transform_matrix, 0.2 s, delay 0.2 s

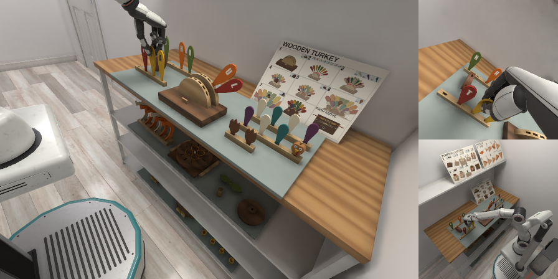R 615 306 1012, 5 1 -100, 98 19 6, 1, tips 21 53 176, 30 76 177, 5 76 177, -14 57 94, -31 56 85. Base. Camera 219 -557 1297, 54 54 -65, 77 -62 12
matrix: -0.186 0.981 0.054 0.615 0.982 0.186 0.015 0.306 0.005 0.056 -0.998 1.012; gripper: 0.001; thumb: 0.021 0.053 0.176; index: 0.030 0.076 0.177; middle: 0.005 0.076 0.177; ring: -0.014 0.057 0.094; little: -0.031 0.056 0.085
base: 0.000 0.000 0.000

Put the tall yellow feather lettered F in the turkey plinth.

matrix: -0.187 0.981 0.055 0.615 0.982 0.186 0.017 0.305 0.006 0.057 -0.998 1.036; gripper: 0.000; thumb: 0.022 0.068 0.172; index: 0.029 0.066 0.173; middle: 0.006 0.072 0.175; little: -0.030 0.056 0.085
